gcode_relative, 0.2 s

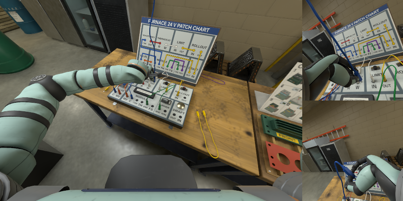R 505 -62 588, 44 77 -47, 87 -49 0, 3, tips 16 26 90, 17 47 92, 6 37 53. L 543 -14 193, 18 -35 -92, -98 -7 -17, 0, tips 11 -31 104, 20 -49 106, 4 -39 102. Base. Head 0 49. Camera 118 -3 572, 58 0 -81, 0 -100 0

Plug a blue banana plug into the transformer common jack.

T1 G91 G1 X0.1 Y-0.5 Z-0.1 A0.0 B0.0 C0.0 S0.0
T2 G91 G1 X0.1 Y-0.3 Z0.0 A0.0 B0.0 C0.0 S0.0
M100 (base) 7.8 56.8 -4.7
